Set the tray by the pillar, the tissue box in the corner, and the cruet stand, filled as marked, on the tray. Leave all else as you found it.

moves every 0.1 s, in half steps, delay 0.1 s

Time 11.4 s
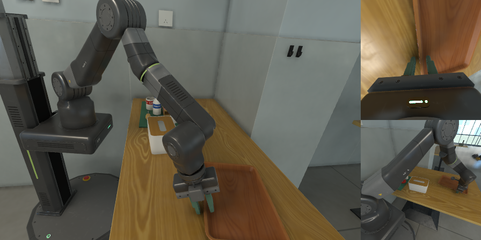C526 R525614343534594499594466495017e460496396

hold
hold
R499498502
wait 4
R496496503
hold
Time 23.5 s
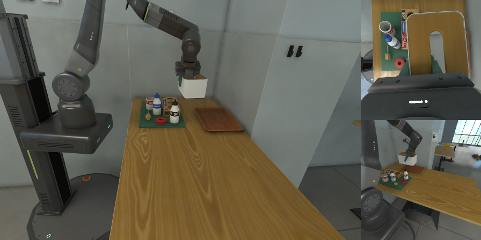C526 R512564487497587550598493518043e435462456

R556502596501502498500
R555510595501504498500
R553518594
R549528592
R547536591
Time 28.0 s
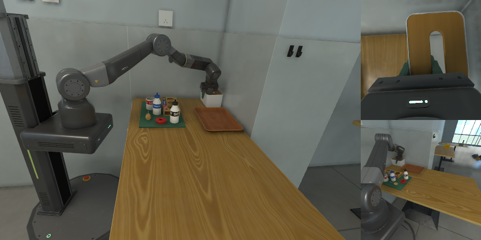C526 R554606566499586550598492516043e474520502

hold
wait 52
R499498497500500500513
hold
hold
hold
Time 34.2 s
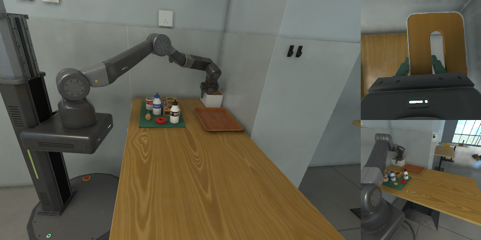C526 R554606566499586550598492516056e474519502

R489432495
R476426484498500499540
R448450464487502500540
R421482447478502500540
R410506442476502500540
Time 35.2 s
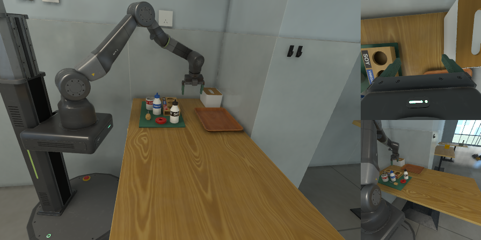C526 R524596546500596528599496515110e454487496

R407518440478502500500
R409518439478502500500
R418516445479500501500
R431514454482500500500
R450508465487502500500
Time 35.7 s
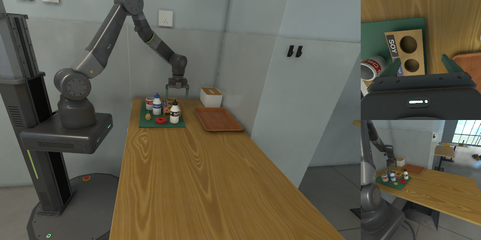C526 R500601530500600507599499514110e441478495

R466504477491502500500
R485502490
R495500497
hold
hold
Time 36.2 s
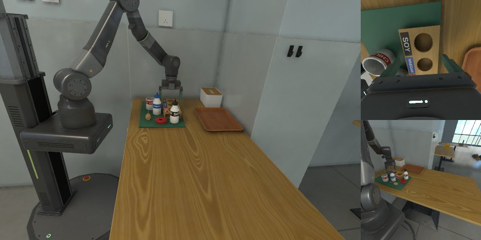C526 R492603525500600500599500513110e438475495

R502500481
R506504463
R507516457
R506530463
R503538479
R499534493
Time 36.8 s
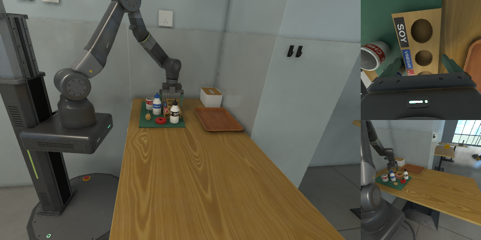C526 R494607518500600500599500513110e441476493

R497520496
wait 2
R498498499500500500460
R498498499500500500460
R498498499500500500460
hold
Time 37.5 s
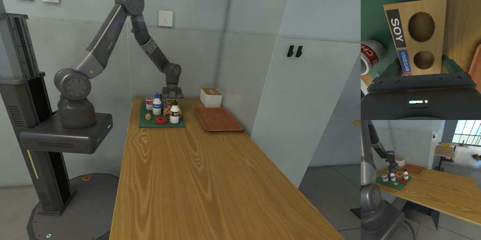C526 R494611517500600500599500513110e443478494

hold
hold
R498500499500500500460
R498500499500500500490
R498500499500500500490
R498500499500500500490
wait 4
R499482497
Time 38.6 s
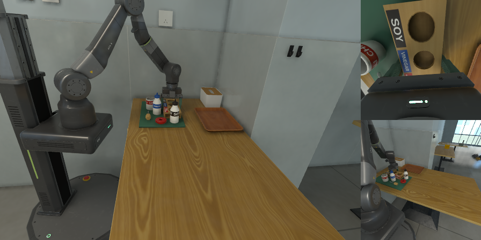C526 R494611517500600500599500513096e443478495

R499460497
R501432498
R498414499
R498400499
R501394498
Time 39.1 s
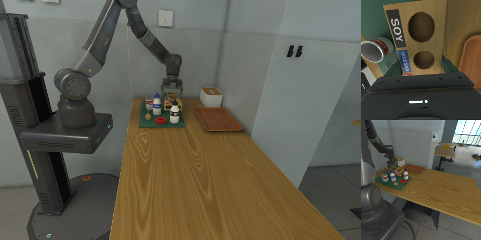C526 R494596517500600500599500513096e437472489

R514394493
R533408487
R561452478
R584498472
R594530470
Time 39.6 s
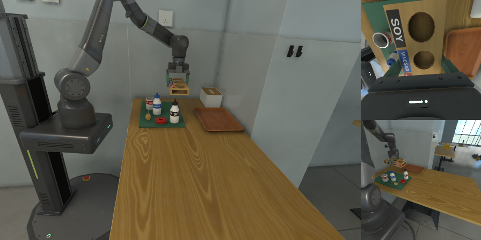C526 R504576514500600500599500513096e432466481

R592544471501498498500
R589550472
R588550469
R588548469
R589548472
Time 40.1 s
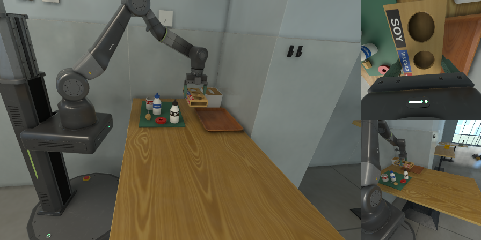C526 R529589506500600500599500514096e452479483

R589548472
R587548471
R577542473
R567536476500498500500
R550526484
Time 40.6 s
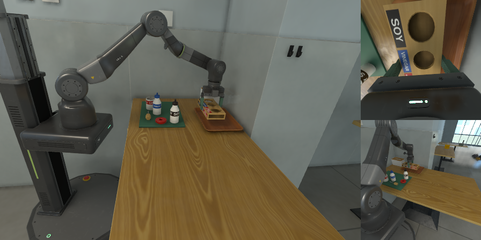C526 R552602499499600500599501514096e471497483

R534518490
R516506494
hold
hold
hold
R499508497
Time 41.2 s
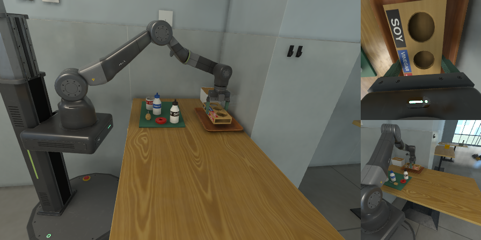C526 R559606497499600500599501515096e477506482

R499520497
R501526498
R500522500
R498518499
R497512496
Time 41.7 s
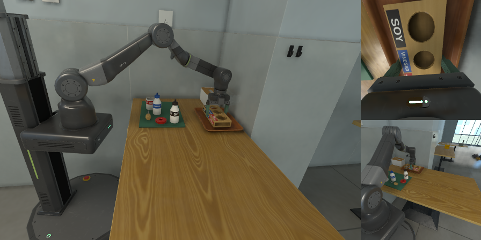C526 R559611497499600500599501515096e479509483

R499506497
hold
hold
R498500499500498500514
hold
R496500498500500500500
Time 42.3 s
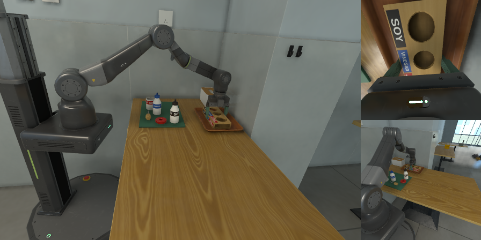C526 R559613497500600500599500515096e479510483

hold
R498494499
R498478499
R498460499
R495438497
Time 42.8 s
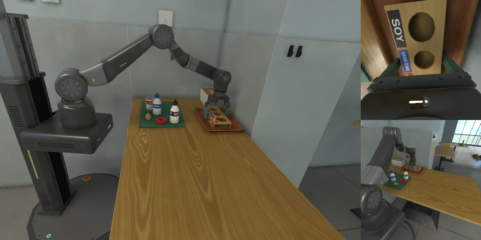C526 R559612497500600500599500515110e479509483

R485424495500500500460
R461422488500500500460
R433432482500500500460
R416446476
R406458473500500500460
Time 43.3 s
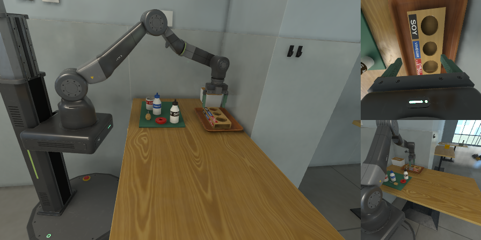C526 R551594495500600500599500515093e469494480

R405464472500500500478
R402464473
R402464473
R403464471
R405464472
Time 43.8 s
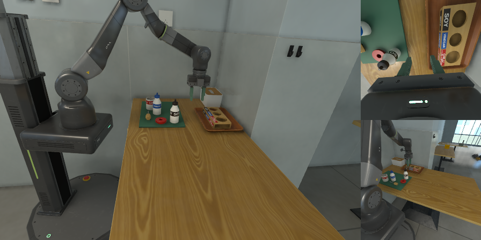C526 R526584488501600500599499515050e449474473

R406466475
R412472476
R424480479
R451502486
R480522495
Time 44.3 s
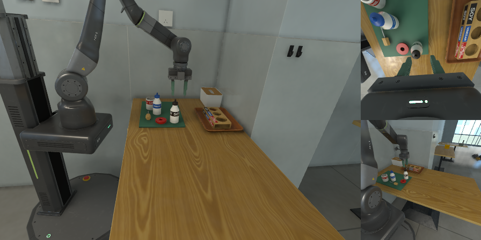C526 R502576481501600500599499515050e430461466

R498522499
hold
hold
hold
R498510499
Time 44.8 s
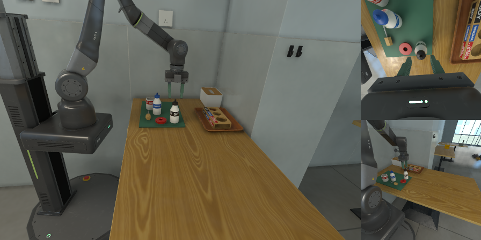C526 R500580481500600500599500515050e430462467

R499522497
R500534496
R500538496
R499534497
R497526496
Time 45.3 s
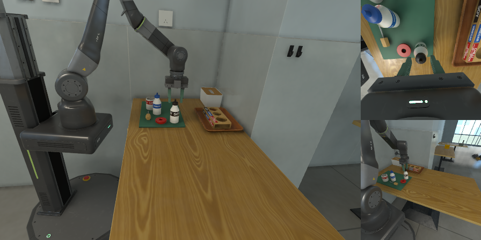C526 R500587480500600500599500515050e434464468

hold
R499502497
hold
R500498500500500500460
R500498500500500500460
R498500499500500500460
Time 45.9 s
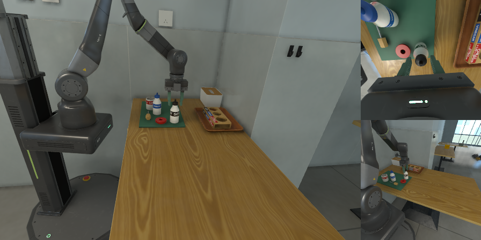C526 R500590480500600500599500515050e436465469

hold
hold
R498498499500500500467
hold
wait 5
R498478499
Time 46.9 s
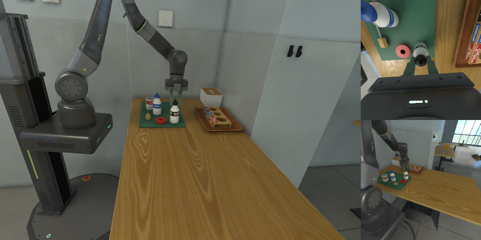C526 R500590480500600500599500515029e436465469

R504460502
R524454516
R550460530
R574476544
R586490552
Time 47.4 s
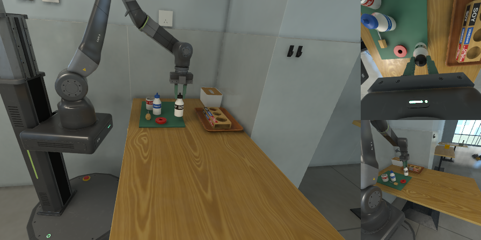C526 R508581485500600500599500515029e435464469

R591496556
R591496555
R591496555
R591494555
R591494555
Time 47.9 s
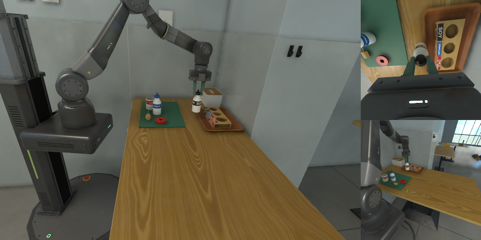C526 R533581500500600499599501515029e452477478

R590496554
R581496548
R571494543
R553494532
R536496522
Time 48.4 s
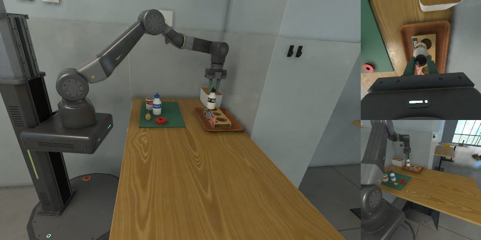C526 R555580513500600499599500515029e468496487

R518496509
hold
hold
R496496498
R496498498
R496508498
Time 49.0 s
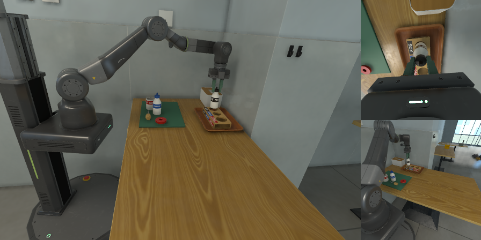C526 R558580515500600500599500515029e471502489

R496518498
R498526499
R499528497
R499530497
R496528498
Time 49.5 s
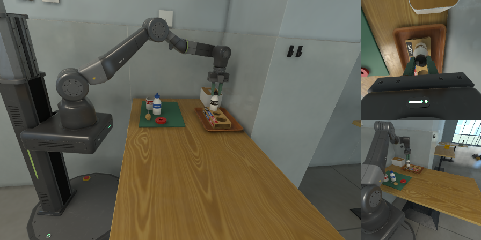C526 R558586515500600500599500515029e472503490

R496516498
hold
R499498497
hold
R498500499500500500514
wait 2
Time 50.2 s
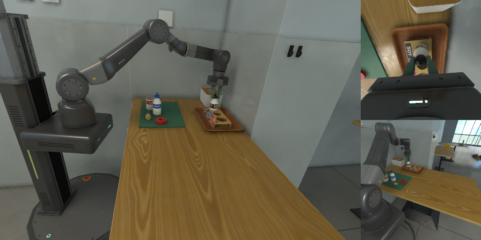C526 R558590515500600500599500515029e473505490

hold
hold
hold
R497494496
R499478497
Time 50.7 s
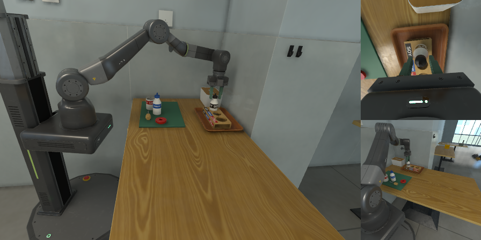C526 R558590515500600500599500515043e473505490

R495460497500500500507
R479442497
R459436494
R430454489
R405478486
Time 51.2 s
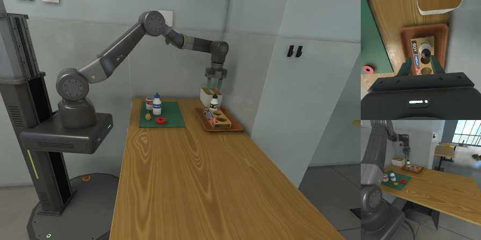C526 R552578515500600500599500515050e468497489

R392492484
R391494483
R391494483
R391494483
R392494484
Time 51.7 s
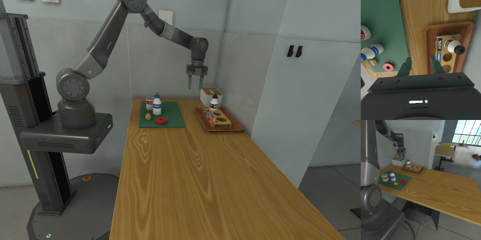C526 R524576511500600500599500515050e448476483

R393494482
R392494484
R391496483
R391496483
R394494485
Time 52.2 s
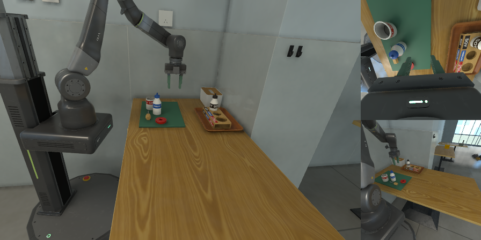C526 R495576507500600500599500515050e428463476

R402496487
R416504486
R447518490
R478528496
R496522498
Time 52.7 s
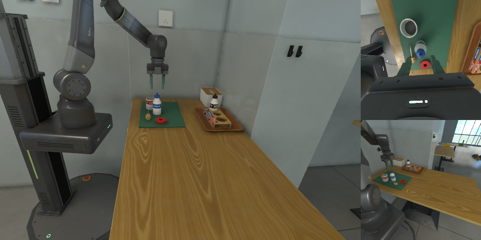C526 R474578504500600500599500515050e414457470

hold
hold
hold
R500510500
R501524498
R499534497
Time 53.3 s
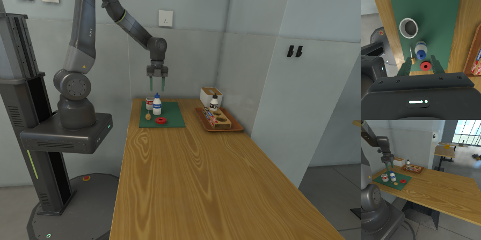C526 R474580504500600500599500515050e415458472

R499538497
R501534498
R502526496
R499512497
hold
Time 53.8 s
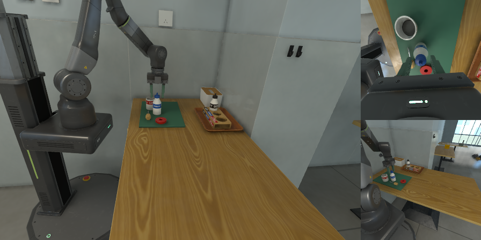C526 R474590503500600500599500515050e421461476

hold
R499500497500500500460
R501500498500500500460
R501498498500500500460
R498498499500500500460
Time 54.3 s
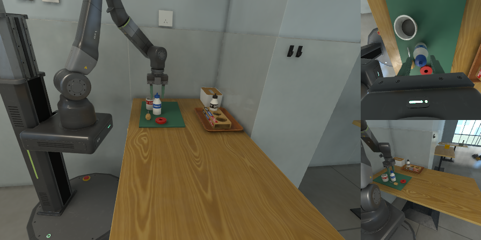C526 R474590503500600500599500515038e421461477

R498500499501500498471
hold
R498498499502500501500
hold
hold
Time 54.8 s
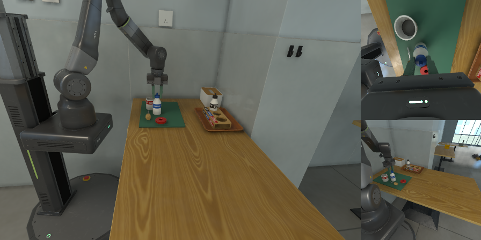C526 R474590503500600500599500515029e421461476

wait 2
R501482498
R505464498
R526456497
R551458495
R580474496
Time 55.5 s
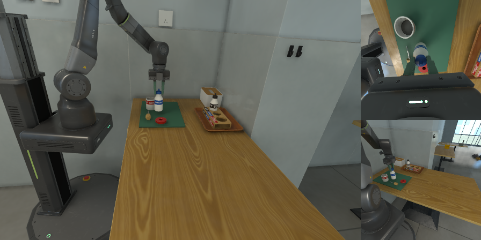C526 R478583503500600500599500515029e419459474

R596490493
R605496494
R605496494
R603496494
R601496493
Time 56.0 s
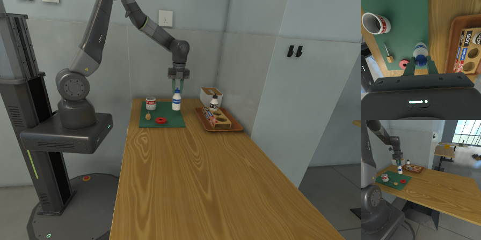C526 R505581502499600500599501515029e433465476

R601496493
R601496493
R601494493
R601494493
R603496494
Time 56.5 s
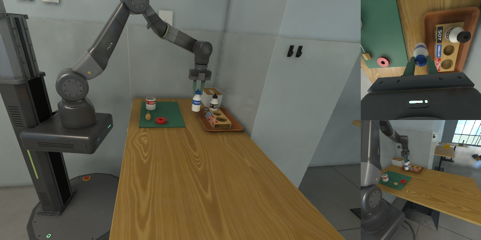C526 R533580501499600500599501515029e452477479

R600496495
R588496496
R576496494
R555496495
R537496496
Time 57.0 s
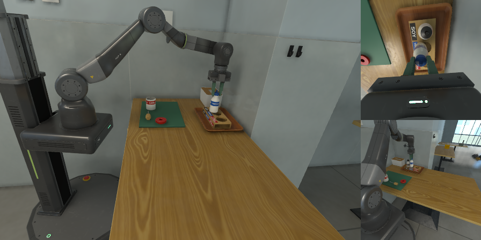C526 R557580499499600500599501515029e469494481

R517494497
hold
hold
R498498499
R498500499
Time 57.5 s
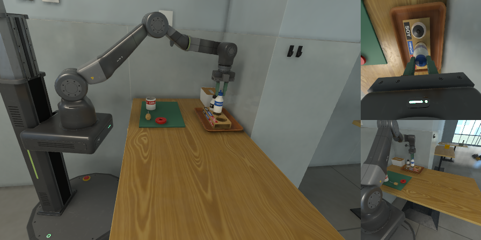C526 R561580499500600500599500515029e472498481

R499510497
R499520497
R499526497
R497528496
R496530498
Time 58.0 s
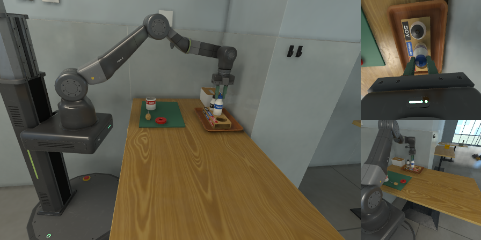C526 R561585499500600500599500515029e473500481

R498528499
R498516499
hold
hold
R499502497500500500514
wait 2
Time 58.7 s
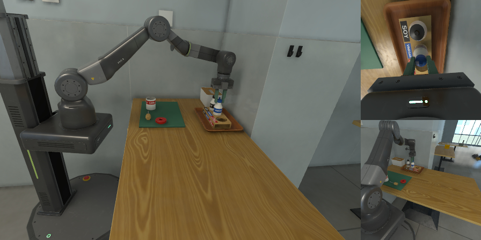C526 R561590499500600500599500515029e475502482

hold
hold
hold
R496486498
R496468498
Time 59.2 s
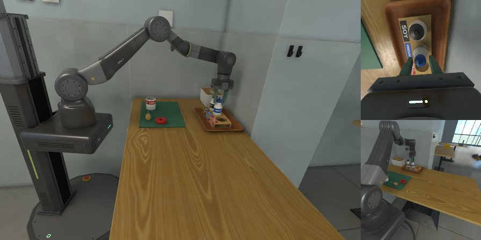C526 R561590499500600500599500515043e475502482

R486452502500500500533
R466442506
R439456513
R414486519
R398510522
